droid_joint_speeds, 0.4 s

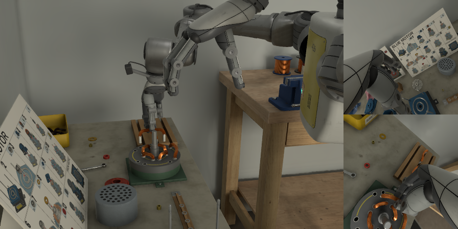R joints 84 43 -80 120 82 -94 162, 552 -53 114, -14 38 -92, 35 -85 -40, 3, tips 17 40 134, 25 61 135, 6 59 136, -11 47 60. L joints 108 112 -68 136 -84 93 -111, 368 350 375, 0 0 -100, -92 -39 0, 104, tips 9 10 133, 25 -112 135, 6 -113 135, -11 -113 131. Torso joints 694. Base. Camera 321 1020 566, 15 -92 -35, -99 -16 0

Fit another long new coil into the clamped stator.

[-0.03, -0.01, -0.02, 0.00, -0.05, 0.02, 0.00, 1.00, 0.000, 0.000, 0.000, 0.000, 0.000, 0.000, 0.000, 0.000, 0.000, 0.000, 0.000, 0.000, 0.00, 0.00, 0.00, 0.00, 0.00, 0.00, 0.00, 0.00, 0.000, 0.000, 0.000, 0.000, 0.000, 0.000, 0.000, 0.000, 0.000, 0.000, 0.000, 0.000, 0.000, 0.000, 0.000, 0.000]
